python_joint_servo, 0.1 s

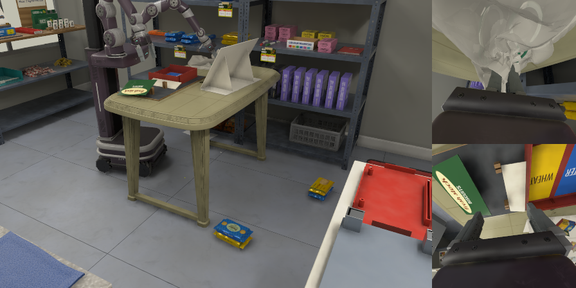R joints 16 -15 14 145 -1 19 2, 301 -258 902, 30 -9 -95, 30 95 0, 94. L joints 18 38 21 87 2 -1 -3, 594 360 784, 54 17 -82, -30 95 0, 15. Torso joints 574. Base. Camera 1124 -2221 1370, -18 88 -45, 98 21 1
right.servo_j([0.279, -0.271, 0.243, 2.523, -0.011, 0.324, 0.034])
right.gripper.move(0.094)
left.servo_j([0.309, 0.665, 0.372, 1.511, 0.040, -0.014, -0.046])
left.gripper.move(0.015)
torso.move(0.574)
base.move(0.000, 0.000, 0.000)

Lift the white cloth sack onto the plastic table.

right.servo_j([0.279, -0.271, 0.243, 2.523, -0.012, 0.324, 0.035])
left.servo_j([0.312, 0.678, 0.380, 1.494, -0.005, -0.027, -0.003])
left.gripper.move(0.053)
